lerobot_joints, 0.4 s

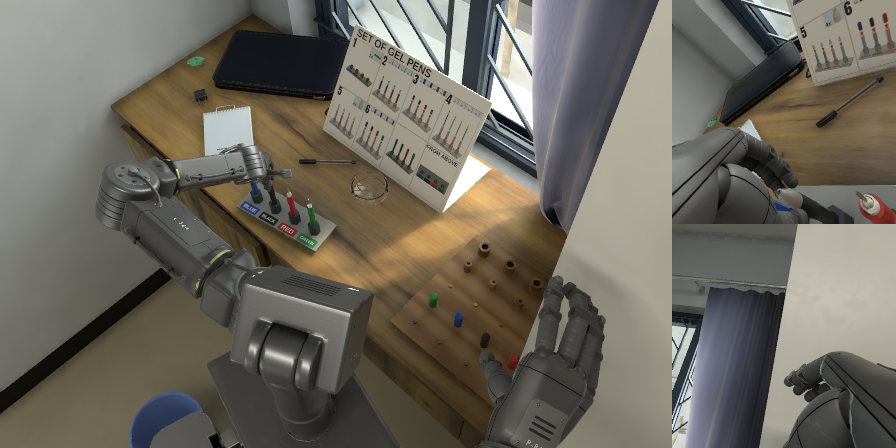R joints 54 143 14 123 -6 22 -153, 233 -120 1640, 53 74 -42, 65 -3 76, 81, tips 13 -10 103, 18 89 104, 3 90 105, -11 90 102, -24 88 86. L joints 67 117 -101 105 49 -39 79, 246 665 1006, 0 -1 -100, -46 -89 1, 17, tips 13 -25 104, 20 -55 105, 6 -54 105, -8 -34 56, -18 -33 50. Torso joints 842. Base. Camera 5 -276 2165, 22 53 -82, 87 -49 -8
{"right_j1.pos": 54.4, "right_j2.pos": 143.1, "right_j3.pos": 14.1, "right_j4.pos": 123.1, "right_j5.pos": -5.9, "right_j6.pos": 21.5, "right_j7.pos": -153.3, "right_grip.pos": 100, "right_thumb_x.pos": 12.6, "right_thumb_y.pos": -10.4, "right_thumb_z.pos": 103.3, "right_index_x.pos": 17.7, "right_index_y.pos": 89.0, "right_index_z.pos": 104.3, "right_middle_x.pos": 3.3, "right_middle_y.pos": 89.6, "right_middle_z.pos": 105.3, "right_ring_x.pos": -10.5, "right_ring_y.pos": 89.9, "right_ring_z.pos": 102.2, "right_little_x.pos": -23.7, "right_little_y.pos": 87.9, "right_little_z.pos": 85.8, "left_j1.pos": 66.6, "left_j2.pos": 117.1, "left_j3.pos": -101.0, "left_j4.pos": 104.5, "left_j5.pos": 48.7, "left_j6.pos": -39.1, "left_j7.pos": 79.0, "left_grip.pos": 21, "left_thumb_x.pos": 13.0, "left_thumb_y.pos": -25.0, "left_thumb_z.pos": 104.2, "left_index_x.pos": 19.5, "left_index_y.pos": -55.1, "left_index_z.pos": 104.9, "left_middle_x.pos": 5.6, "left_middle_y.pos": -54.0, "left_middle_z.pos": 105.2, "left_ring_x.pos": -7.9, "left_ring_y.pos": -33.7, "left_ring_z.pos": 55.6, "left_little_x.pos": -18.3, "left_little_y.pos": -32.9, "left_little_z.pos": 49.6, "t1.pos": 842.3, "forward.pos": 0.0, "left.pos": 0.0, "turn_left.pos": 0.0}

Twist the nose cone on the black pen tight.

{"right_j1.pos": 54.6, "right_j2.pos": 143.2, "right_j3.pos": 14.1, "right_j4.pos": 123.2, "right_j5.pos": -5.9, "right_j6.pos": 21.6, "right_j7.pos": -153.3, "right_grip.pos": 100, "right_thumb_x.pos": 12.5, "right_thumb_y.pos": -10.3, "right_thumb_z.pos": 103.3, "right_index_x.pos": 17.8, "right_index_y.pos": 89.0, "right_index_z.pos": 104.3, "right_middle_x.pos": 3.3, "right_middle_y.pos": 89.6, "right_middle_z.pos": 105.3, "right_ring_x.pos": -10.6, "right_ring_y.pos": 89.9, "right_ring_z.pos": 102.2, "right_little_x.pos": -23.7, "right_little_y.pos": 87.8, "right_little_z.pos": 85.8, "left_j1.pos": 69.7, "left_j2.pos": 112.8, "left_j3.pos": -100.3, "left_j4.pos": 105.3, "left_j5.pos": 46.8, "left_j6.pos": -59.0, "left_j7.pos": 100.1, "left_grip.pos": 5, "left_thumb_x.pos": 13.0, "left_thumb_y.pos": -32.2, "left_thumb_z.pos": 104.5, "left_index_x.pos": 19.6, "left_index_y.pos": -49.6, "left_index_z.pos": 104.9, "left_middle_x.pos": 5.5, "left_middle_y.pos": -45.6, "left_middle_z.pos": 105.2, "left_ring_x.pos": -7.9, "left_ring_y.pos": -33.7, "left_ring_z.pos": 55.6, "left_little_x.pos": -18.2, "left_little_y.pos": -32.9, "left_little_z.pos": 49.7, "t1.pos": 842.3, "forward.pos": 0.1, "left.pos": 0.0, "turn_left.pos": 0.0}
